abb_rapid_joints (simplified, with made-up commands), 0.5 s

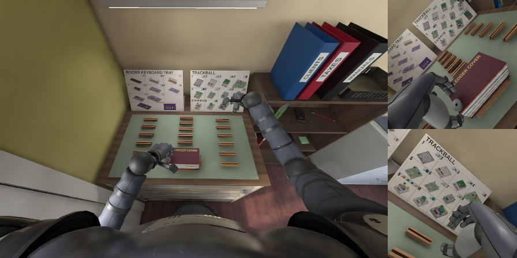R joints 35 26 -29 86 17 -63 28, 673 -232 170, 17 0 -99, 99 -2 17, 48, tips 15 15 125, 21 78 125, 4 78 125, -13 79 122, -28 81 109. L joints -12 16 -21 132 3 -79 12, 374 127 116, 0 0 -100, -96 27 0, 49, tips 15 -15 124, 24 -78 126, 6 -79 126, -10 -40 66, -21 -39 59. Torso joints 864. Base. Head 0 54. Camera 123 0 716, 58 0 -81, 0 -100 0
T_ROB_R: MoveAbsJ [34.8,26.0,-29.3,85.6,17.2,-63.0,28.1], v10, fine, tool0;
T_ROB_R: g_MoveTo 47.9;
T_ROB_R: Set_thumb [15.3,15.4,124.7];
T_ROB_R: Set_index [21.1,78.4,125.3];
T_ROB_R: Set_middle [4.2,78.3,125.2];
T_ROB_R: Set_ring [-12.6,79.2,121.6];
T_ROB_R: Set_little [-27.8,81.3,109.0];
T_ROB_L: MoveAbsJ [-11.9,15.6,-21.3,132.4,2.7,-78.8,12.4], v10, fine, tool0;
T_ROB_L: g_MoveTo 48.8;
T_ROB_L: Set_thumb [15.3,-15.0,124.3];
T_ROB_L: Set_index [23.8,-78.2,125.5];
T_ROB_L: Set_middle [5.7,-79.5,125.8];
T_ROB_L: Set_ring [-9.5,-40.2,65.7];
T_ROB_L: Set_little [-21.4,-39.1,59.4];
Set_torso [864.3];
Set_base [0.0,0.0,0.0];
Set_head [0.1,54.4];

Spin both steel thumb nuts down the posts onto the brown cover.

T_ROB_R: MoveAbsJ [31.2,27.9,-32.4,95.2,21.9,-65.2,22.7], v150, fine, tool0;
T_ROB_R: g_MoveTo 47.7;
T_ROB_R: Set_thumb [15.4,15.5,124.7];
T_ROB_R: Set_index [21.1,78.6,125.0];
T_ROB_R: Set_middle [3.5,78.0,125.0];
T_ROB_R: Set_little [-27.8,81.2,109.0];
T_ROB_L: MoveAbsJ [-1.1,16.6,-13.0,128.6,10.4,-83.8,10.9], v200, fine, tool0;
T_ROB_L: g_MoveTo 49.0;
T_ROB_L: Set_thumb [14.9,-14.5,124.6];
T_ROB_L: Set_index [23.8,-77.8,125.3];
T_ROB_L: Set_middle [5.8,-78.3,125.7];
T_ROB_L: Set_ring [-9.6,-40.1,65.7];
T_ROB_L: Set_little [-21.1,-38.3,58.6];
